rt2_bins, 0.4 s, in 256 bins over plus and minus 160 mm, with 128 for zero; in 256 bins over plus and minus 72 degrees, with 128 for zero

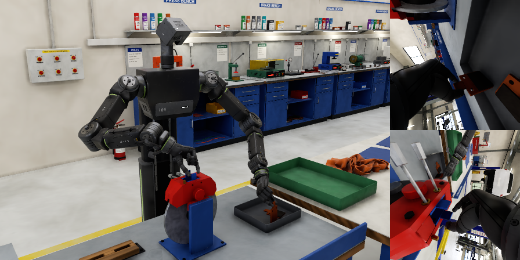R 588 -134 1059, 70 12 -71, -16 99 0, 17, tips 12 19 104, 13 58 105, 6 37 53, -9 36 47, -18 35 43. L 584 236 847, 72 32 -62, -41 91 0, 9, tips 14 -23 104, 13 -52 105, 6 -38 53, -9 -36 47, -18 -35 43. Base. Camera 1657 -660 1526, -86 43 -25, 45 89 -2

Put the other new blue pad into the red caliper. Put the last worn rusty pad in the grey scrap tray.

0 76 91 117 140 118 137 199 128 128 128 128 129 128 128 127 134 128 127 133 128 127 131 96 113 103 121 144 127 255 128 128 128 128 128 128 128 128 128 128 128 128 128 128 128 128 128 128
